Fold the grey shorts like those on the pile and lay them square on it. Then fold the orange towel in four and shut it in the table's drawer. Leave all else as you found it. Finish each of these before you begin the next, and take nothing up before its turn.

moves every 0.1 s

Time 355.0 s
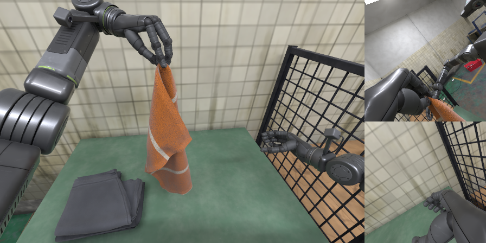C535 R577600362417540539543501590070t515504624i521589625m504589625r487590622l473589609e633572248 L487523347552582476425558534000t513459624i522448626m503452626r488453622l473452609e433538306 E494534

R502509511494499501500e493524510
R494508512494497501500
R487506511494495501500
R480503511495493501500e488522521
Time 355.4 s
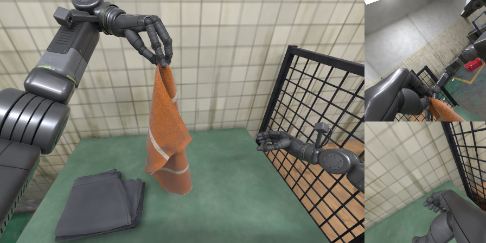C535 R574603367414541531538509592070t515504624i521589625m504589625r487590622l473589609e630582253 L487523347552582476425557534000t513459624i522448626m503452626r488453622l473452609e433538306 E494534

R473501510495490501500e487518526
R466498509495487502500e485516529
R460494507496485501500e483514532
R455489505497483501500e482509535
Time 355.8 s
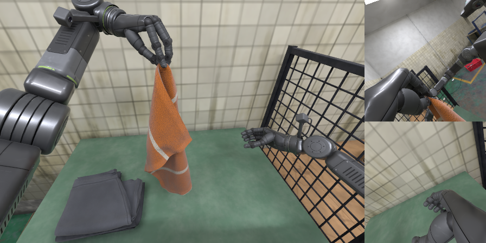C535 R560603370409541511520516597070t515504624i521589625m504589625r487590622l473589609e624589264 L487523346552582476425557534000t513459624i522448626m503452626r488453622l473452609e433538306 E494534

R453485502498481500500e481505536
R452481499499479499500e480501537
R452477496501478499500e479498537
R453474494502478498500e479492537
